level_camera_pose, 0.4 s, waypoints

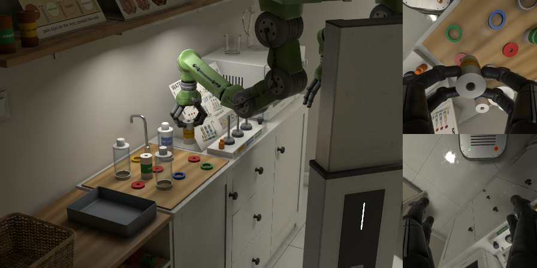R 474 717 2096, 0 100 0, -96 0 -27, 126, tips 18 -74 147, 18 74 147, -18 74 147, -18 -74 147. L -52 786 2014, -1 100 0, -94 -1 -34, 26, tips 18 23 130, 18 -20 131, -18 -20 131, -18 21 131. Base. Camera 1749, 0 38 93, 100 1 0
R619679774500600500404500473126t500500500i500500500m500500500r500500500 L487697754499600500406499466026t500500500i500500500m500500500r500500500 B500500500

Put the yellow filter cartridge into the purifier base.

R618679774500600500404500473126 L504674778500600500405500468012t500491496i500514492m500515492r500484492
